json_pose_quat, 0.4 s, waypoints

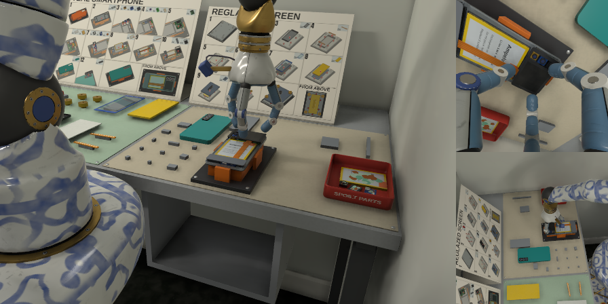R 455 -106 66, -2 0 -100, 98 20 -2, 51, tips 0 -33 146, 29 17 146, -29 17 146. Base. Camera -152 -419 324, 78 46 -42, 52 -85 3
{"arm": {"position": [0.455, -0.106, 0.066], "rotation": [0.008, -0.633, -0.774, 0.008], "gripper": 0.051, "thumb": [0.000, -0.033, 0.146], "index": [0.029, 0.017, 0.146], "middle": [-0.029, 0.017, 0.146]}, "base": [0.000, 0.000, 0.000]}

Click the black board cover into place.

{"arm": {"position": [0.460, -0.105, 0.062], "rotation": [0.003, -0.637, -0.771, 0.006], "gripper": 0.039, "thumb": [0.000, -0.027, 0.146], "index": [0.023, 0.014, 0.146], "middle": [-0.023, 0.013, 0.146]}}
